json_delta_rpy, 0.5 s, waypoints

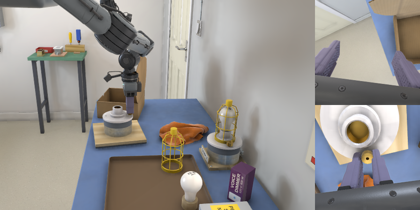R 340 73 116, 0 0 -100, -8 100 0, 20. L 325 523 309, 43 9 -90, -48 -83 -31, 94. Base. Camera 336 -1039 549, 10 93 -35, 100 -10 3

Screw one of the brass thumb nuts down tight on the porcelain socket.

{"right": {"position": {"x": 0.0, "y": 0.0, "z": 3.0}, "rotation": {"roll": 0.0, "pitch": 0.0, "yaw": 40.9}, "grip": 0.37}, "left": {"position": {"x": 0.2, "y": 0.0, "z": 0.1}}, "base": {"forward": 0.4, "left": -0.4, "turn_left": 0.0}}
